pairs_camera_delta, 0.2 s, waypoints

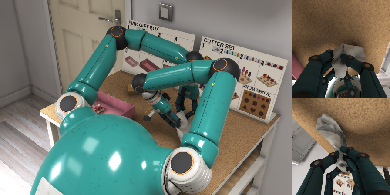R 117 100 1295, 56 64 52, -52 -22 83, 0, tips 0 -8 146, 12 4 147, -12 3 148. L 158 71 1326, -7 87 48, 66 40 -63, 0, tips 0 6 142, 12 -9 145, -12 -9 145. Base. Camera 897, 0 -85 -53

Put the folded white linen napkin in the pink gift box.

R: position x=+0 y=-8 z=-6 thumb thumb_x=+0 thumb_y=+20 thumb_z=-10 index index_x=+0 index_y=-16 index_z=-8 middle middle_x=+0 middle_y=-16 middle_z=-9 | L: position x=+0 y=-7 z=-4 thumb thumb_x=+0 thumb_y=-10 thumb_z=-5 index index_x=+0 index_y=+9 index_z=-4 middle middle_x=+0 middle_y=+10 middle_z=-4 | base forward=+0 left=+1 turn_left=+0.0
